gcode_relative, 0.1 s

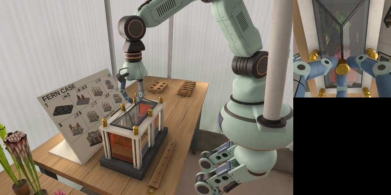R 370 368 231, 0 -2 -100, 84 -54 1, 16, tips 0 -16 146, 15 8 146, -13 7 146. Base. Camera 99 879 504, 37 -83 -42, -92 -40 -2

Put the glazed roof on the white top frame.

G91 G1 X-0.1 Y0.1 Z-0.6 A0.0 B0.0 C0.0 S8.8
M100 (thumb) 0.0 -9.6 5.4
M100 (index) 13.9 9.0 8.9
M100 (middle) -11.2 6.9 7.0
